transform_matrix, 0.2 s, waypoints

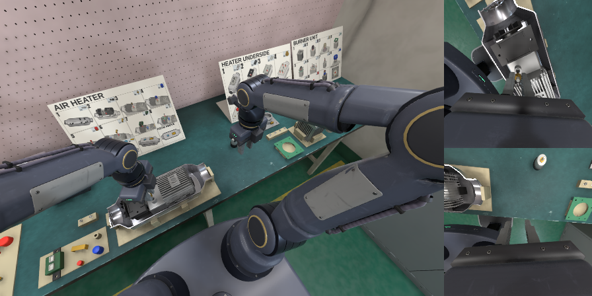R 311 -280 192, 0 0 -100, 16 -99 0, 30. L 336 63 135, 0 0 -100, 87 -50 0, 14. Base. Head -29 53. Camera 36 -37 672, 52 -29 -80, -49 -87 0
right matrix: 0.986 0.165 0.002 0.311 0.165 -0.986 0.000 -0.280 0.002 0.001 -1.000 0.192; gripper: 0.030
left matrix: 0.497 0.868 0.003 0.336 0.868 -0.497 0.003 0.063 0.004 0.001 -1.000 0.135; gripper: 0.014
base: 0.000 0.000 0.000
head: -0.507 0.930

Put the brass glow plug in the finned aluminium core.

right matrix: 0.986 0.164 0.003 0.311 0.164 -0.986 0.003 -0.280 0.004 -0.003 -1.000 0.192
left matrix: 0.499 0.867 0.002 0.337 0.867 -0.499 -0.001 0.065 0.000 0.002 -1.000 0.113; gripper: 0.000
base: 0.000 -0.001 0.000
